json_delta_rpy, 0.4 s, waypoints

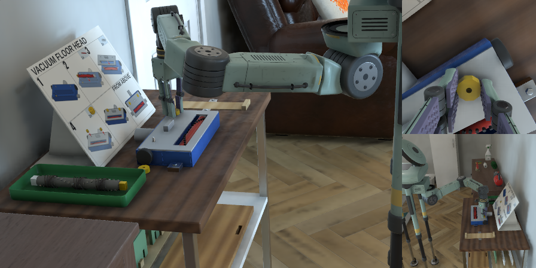R 704 -98 68, 0 0 -100, -53 -85 0, 25. Base. Camera 123 1524 696, 28 -88 -38, -96 -27 -8

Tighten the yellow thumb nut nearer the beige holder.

{"arm": {"position": {"x": 0.9, "y": -0.1, "z": 0.1}, "rotation": {"roll": 0.0, "pitch": 0.1, "yaw": -52.2}, "grip": 0.00}, "base": {"forward": 0.1, "left": -0.1, "turn_left": 0.0}}
